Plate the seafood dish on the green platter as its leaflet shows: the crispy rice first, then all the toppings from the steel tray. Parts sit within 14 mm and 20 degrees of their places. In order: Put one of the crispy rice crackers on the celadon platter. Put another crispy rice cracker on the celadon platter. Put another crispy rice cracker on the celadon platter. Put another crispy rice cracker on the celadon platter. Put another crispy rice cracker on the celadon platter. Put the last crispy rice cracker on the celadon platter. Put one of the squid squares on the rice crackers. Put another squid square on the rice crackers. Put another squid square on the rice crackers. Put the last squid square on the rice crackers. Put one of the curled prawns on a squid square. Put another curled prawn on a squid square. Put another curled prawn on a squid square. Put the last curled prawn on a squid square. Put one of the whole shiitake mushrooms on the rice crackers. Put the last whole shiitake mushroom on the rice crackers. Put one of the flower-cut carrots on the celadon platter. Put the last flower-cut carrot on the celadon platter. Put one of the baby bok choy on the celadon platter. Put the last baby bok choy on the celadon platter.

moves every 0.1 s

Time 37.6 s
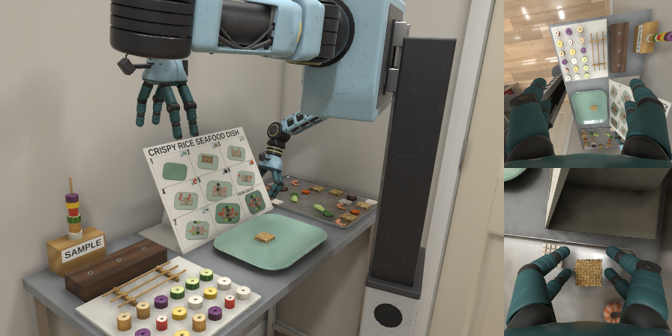C517 R515630598478591464415500552047t519469631i519532631m481532631r481468631e578535582 L459540447500600500430500571112t519566631i519434631m481434631r481566631e472492372

R500506499t500505500i500495500m500495500
Ri500496500m500496500r500504500
R501502499t500505499i500492499m500492499r500508499
Rt500501500i500499500m500498500r500503500
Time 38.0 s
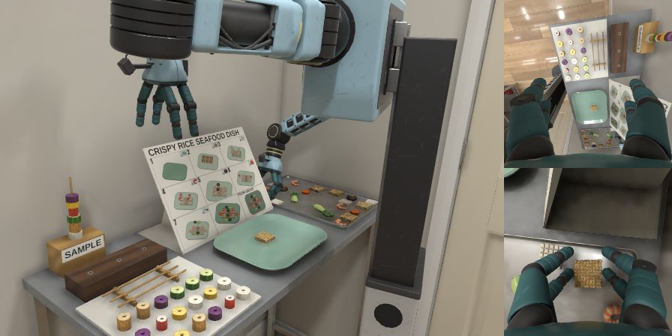C517 R514631598478591464414500552036t519474631i519526631m481530631r481470631e577536582 L459540447500600500430500571112t519566631i519434631m481434631r481566631e472492372

Rt500499500m500498500
Rm500498500
Rm500497500r500503500
R501497500
R501491499r500504500
R501484499
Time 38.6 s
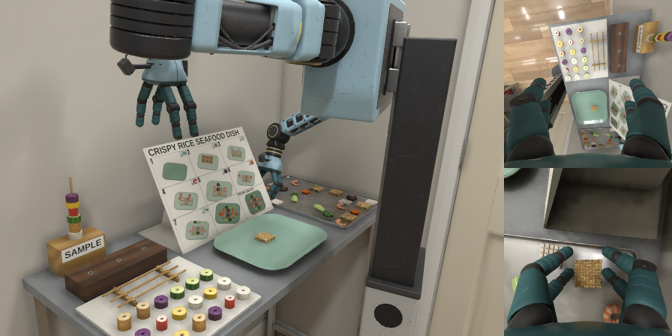C517 R514630598478591464414500552039t519472631i519527631m481530631r481470631e577536582 L459540447500600500430500571112t519566631i519434631m481434631r481566631e472492372

R502481499m500496500e510485508
R502485499r500504500
Rm500495500r500505500
Rm500495499
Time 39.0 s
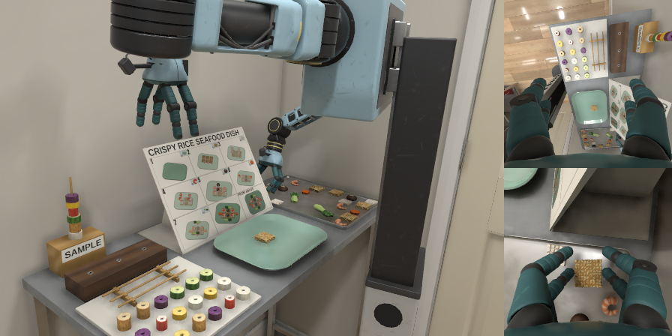C517 R515625598478591464415500552039t519472631i519527631m481530632r481471632e580532584 L459540447500600500430500571112t519566631i519434631m481434631r481566631e472492372

hold
Rm500494499
R502498499
R510494497500498500500m500494499r500506499
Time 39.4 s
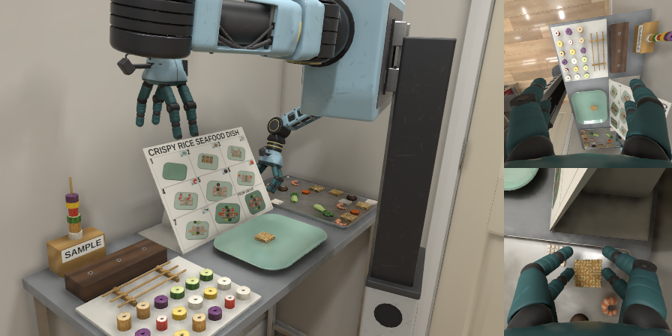C517 R514625598478591464414500552039t519472631i519527631m481529632r481471632e580532584 L459540447500600500430500571112t519566631i519434631m481434631r481566631e472492372

R521491494500494500500
R541492489500488500500
R558494482500482500500r500507498
R565497469500476500500m500493498
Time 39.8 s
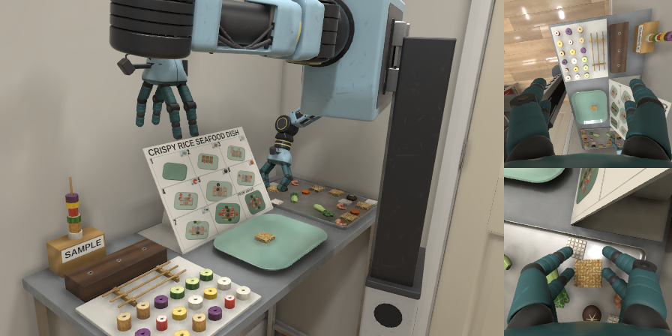C517 R526623596482591462409500542039t519472631i519527631m481529632r481471632e588525586 L459540447500600500430500571112t519566631i519434631m481434631r481566631e472492372

R560498454500472500500
R539499438499470500500
R516499426499469499500r500507498
R497500421499468499500
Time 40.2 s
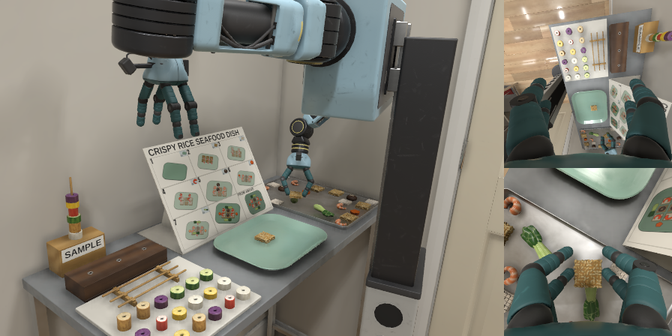C517 R542623578496591459400500510039t519472631i519527631m481529631r481471631e594516588 L459540447500600500430500571112t519566631i519434631m481434631r481566631e472492372

R486500420499468499500m500493499r500508498
R480499422499469500500
R479499422499469500500m500492499r500508499
R478499423499469501500
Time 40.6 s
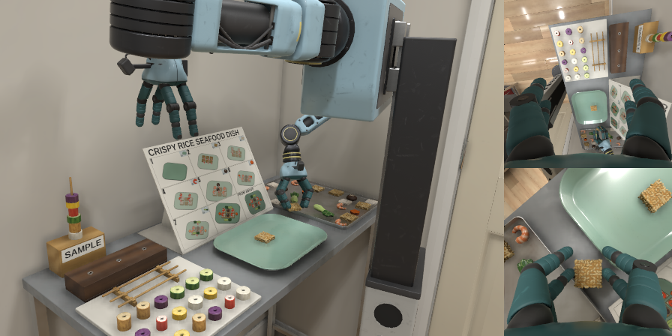C517 R538623554510591459403500477040t519472631i519527631m481529631r481471631e591527584 L459540447500600500430500571112t519566631i519434631m481434631r481566631e472492372

R478499423500469500500
R478499424500469500500
R478500425500470500500m500491498
R480502432500472500500r500509499
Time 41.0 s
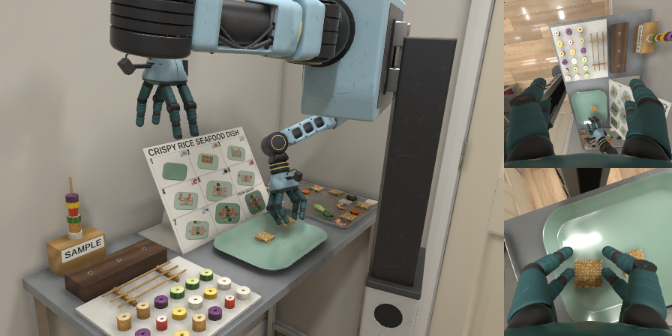C517 R532623528524591465417500444040t519472631i519528631m481529631r481471631e580543574 L459540447500600500430500571112t519566631i519434631m481434631r481566631e472492372

R483504442500475500500
R488507457500481501500
R493509471500487501500m500491498r500509498
R498507485
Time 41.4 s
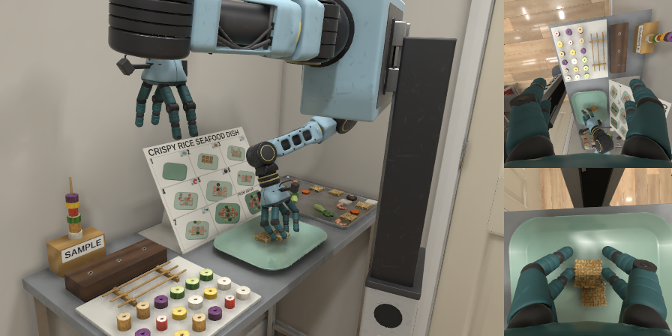C517 R526625508533591474438501422040t519472631i519528631m481529631r481471631e568552564 L459540447500600500430500571112t519566631i519434631m481434631r481566631e472492372

Rr500510498
R501501499
Rm500490498
hold
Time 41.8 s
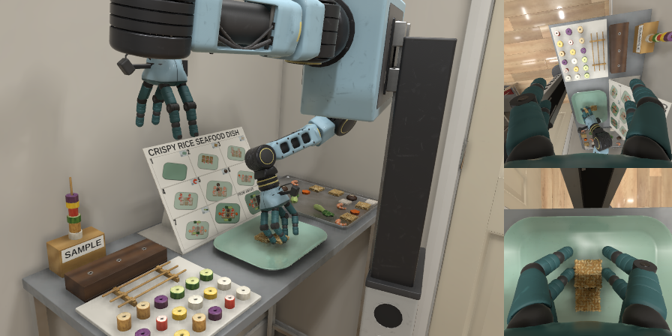C517 R526626507533591475439500421040t519472631i519528631m481529631r481471631e567553563 L459540447500600500430500571112t519566631i519434631m481434631r481566631e472492372

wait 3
R501500501r500511497
hold
Rm500489498
hold
hold
R503505500500499500500
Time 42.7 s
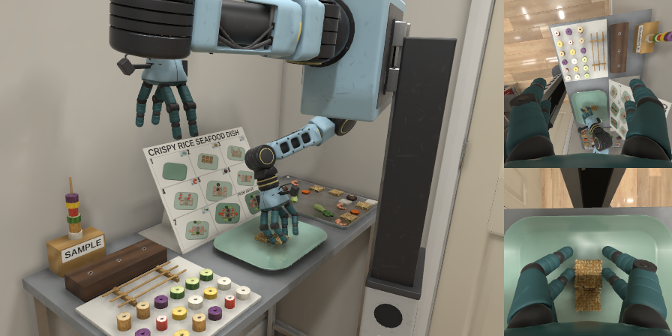C517 R526626507533591475439500421040t519472631i519528631m481529631r481471631e567553563 L459540447500600500430500571112t519566631i519434631m481434631r481566631e472492372

R504509500t500496500i500505500m500493498r500506498
R504511499m500494498
R502508500m500495499r500505499
R501505500499500500500r500505499
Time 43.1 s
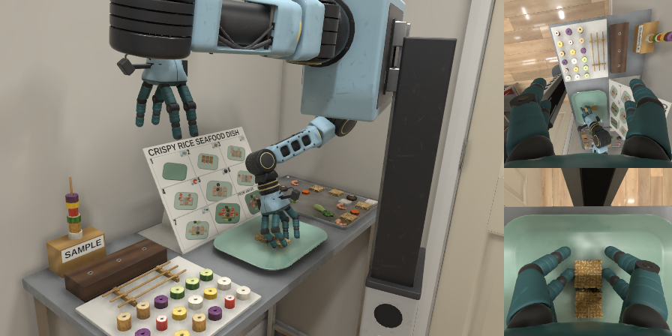C517 R527629507534591475440500420047t519468631i519532631m481529631r481471630e567554562 L459540447500600500430500571112t519566631i519434631m481434631r481566631e472492372

Rt500499500m500496499r500504499
Rr500503499
Rm500497499
Rm500498500r500503500
Rr500502500
Rm500499500
Rr500501500
Rm500499500
Rm500500501r500500501
hold
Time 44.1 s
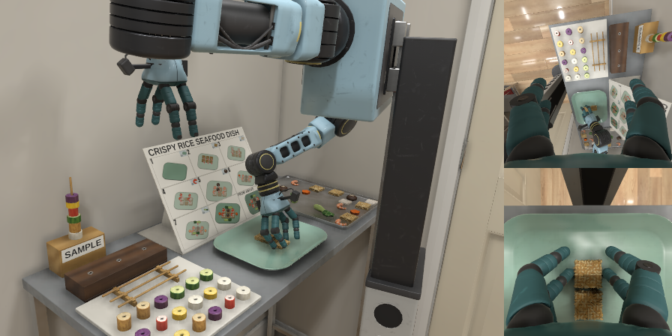C517 R527630507534590474440500420049t519468631i519532631m481530631r481470631e567554562 L459540447500600500430500571112t519566631i519434631m481434631r481566631e472492372

R501499500m500501500r500499501
R501495500
R502489502m500501500r500499500
R506481512500499500500m500501500r500499500
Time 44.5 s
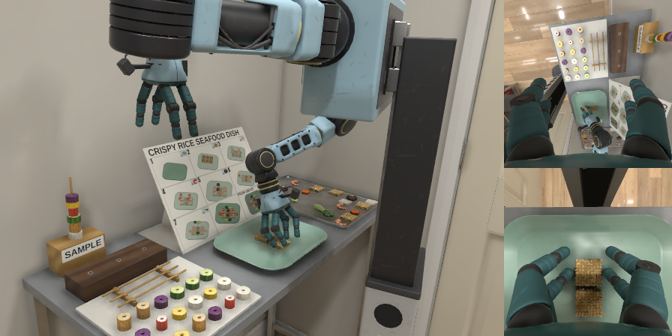C517 R527628507534590474440500420049t519468631i519532631m481531631r481469631e568553562 L459540447500600500430500571112t519566631i519434631m481434631r481566631e472492372

R511476526500498500500t500498500i500502500m500503500r500497499
R520481548500494499500r500497500
R527489566499490498500t500499500
R532496578499482498500r500499500
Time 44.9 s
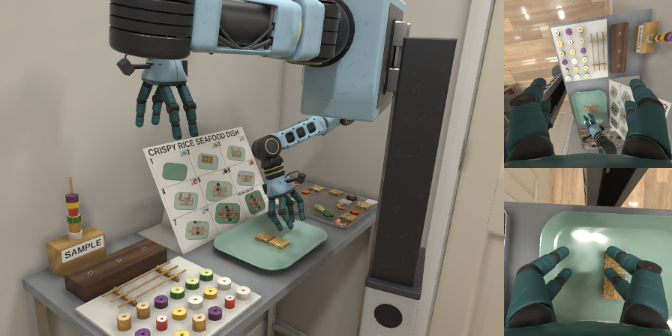C517 R533622524536590477446500416052t519466631i519534631m481533631r481466631e573547572 L459540447500600500430500571112t519566631i519434631m481434631r481566631e472492372

R534498583498475497500
R533499584499470497500
R533499584499468496500
R532500583500467496500
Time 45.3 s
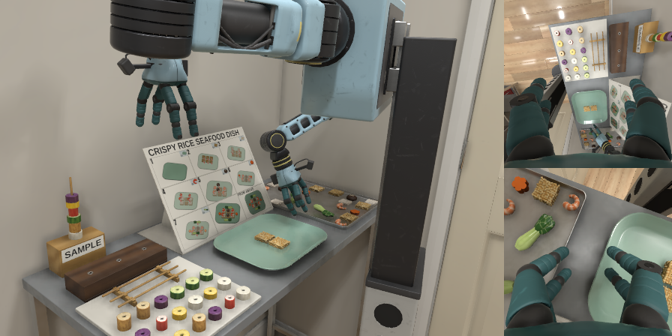C517 R543622553545589489477499403052t519466631i519534631m481534631r481466631e579535582 L459540447500600500430500571112t519566631i519434631m481434631r481566631e472492372

R532499583500467496500
R533500583501466496500
R532499583501466496500
R532499583501466496500
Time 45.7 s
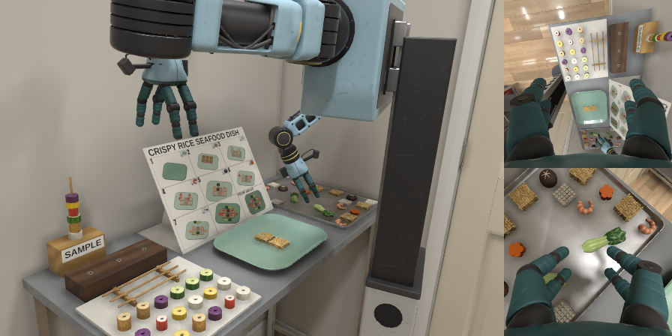C517 R553621582549587507516499401052t519466631i519534631m481534631r481466631e583525588 L459540447500600500430500571112t519566631i519434631m481434631r481566631e472492372

R532499583502466496500
R532500583502466497500
R531500581503466497500
R529502575503468497500
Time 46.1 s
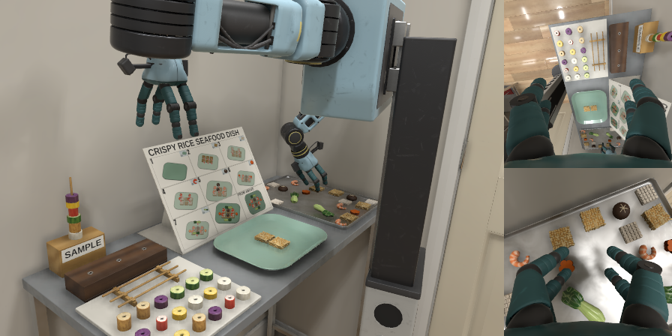C517 R563622610546585527552499415052t519466631i519534631m481534631r481466631e586518590 L459540447500600500430500571112t519566631i519434631m481434631r481566631e472492372

R525505565503471497500
R519509548502478498500
R512511531502484499500
R506509516
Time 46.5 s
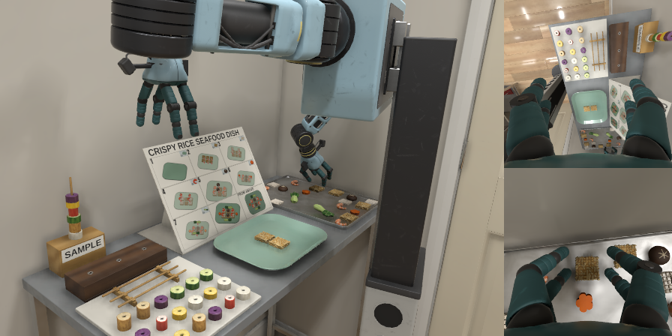C517 R568625627540583539572499430052t519466631i519534631m481534631r481466631e588516590 L459540447500600500430500571112t519566631i519434631m481434631r481566631e472492372

hold
hold
R501500499
hold
hold
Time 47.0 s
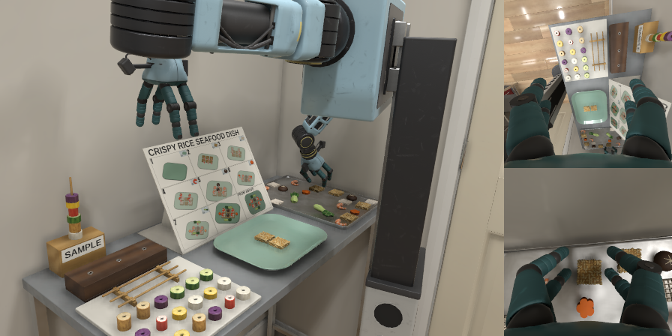C517 R568625628539583541573500432052t519466631i519534631m481534631r481466631e588517590 L459540447500600500430500571112t519566631i519434631m481434631r481566631e472492372

hold
hold
R500499498
hold
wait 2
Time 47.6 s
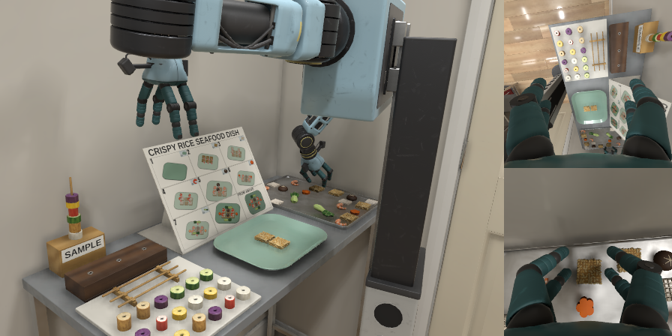C517 R568625628539583541573500432052t519466631i519534631m481534631r481466631e588517590 L459540447500600500430500571112t519566631i519434631m481434631r481566631e472492372

R501504499
R502509499500501500500
R502513499
R502512499t500505500i500495500m500495500r500505500
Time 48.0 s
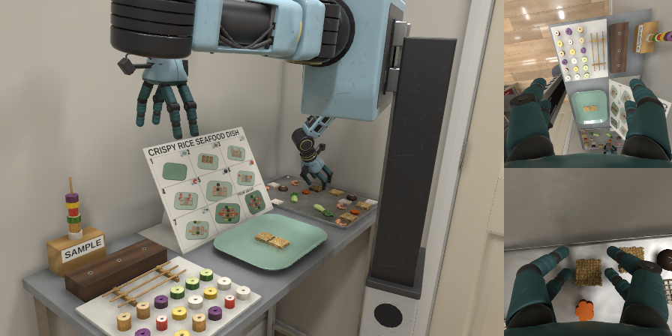C517 R568629628539583540572500431052t519466631i519534631m481534631r481466631e587519589 L459540447500600500430500571112t519566631i519434631m481434631r481566631e472492372

R501509499
R501506499t500505500i500495500m500495500r500505500
Ri500496499m500496499r500505499
Rt500505499i500492499m500491499r500509499
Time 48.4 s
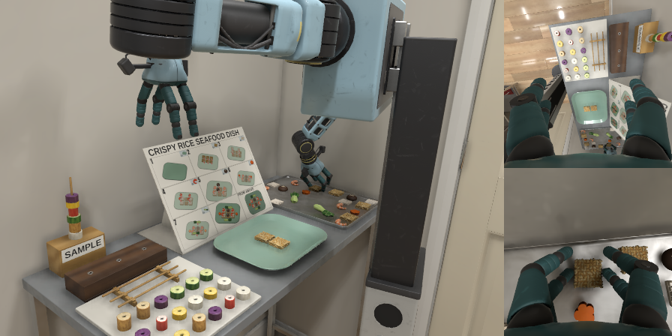C517 R568630628539583541572500431041t519472631i519529631m481530631r481470631e586521589 L459540447500600500430500571112t519566631i519434631m481434631r481566631e472492372

R501498499i500493499
R501493499t500499500i500501501m500499500r500502500
R501485500m500499500r500502500
R501480500
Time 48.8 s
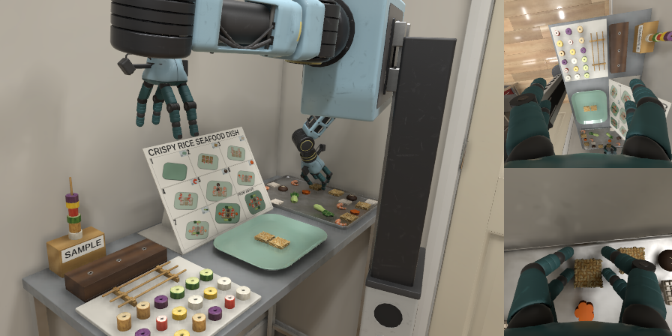C517 R569628628539583541572500431038t519472631i519527631m481530631r481470631e587519589 L459540447500600500430500571112t519566631i519434631m481434631r481566631e472492372

R500483499r500503500
Rm500497500
hold
Rr500504499
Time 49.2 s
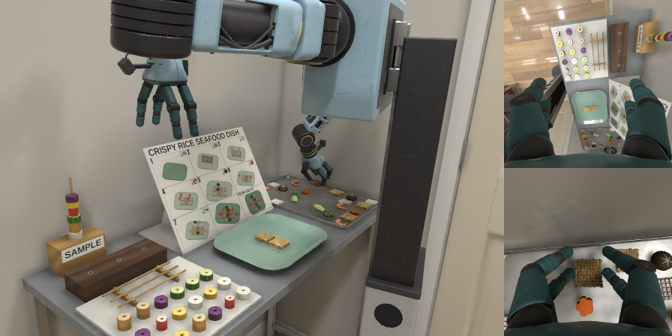C517 R568624628539583541572500431040t519472631i519528631m481530632r481470631e588516590 L459540447500600500430500571112t519566631i519434631m481434631r481566631e472492372

Rm500496499
R500499498500501500500
R497495490500505501500m500495499r500504499
R492492480500510501500
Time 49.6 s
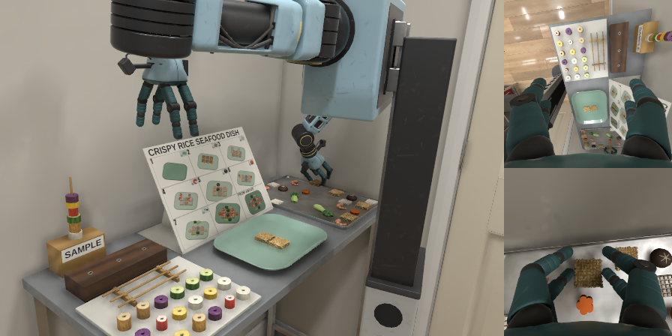C517 R568624627540583540571500430040t519472631i519528631m481530631r481471631e588516590 L459540447500600500430500571112t519566631i519434631m481434631r481566631e472492372

R484492465500520501500r500505499
R478495452500531500500m500495499
R473498443500543500500m500494499
R471498440500551499500
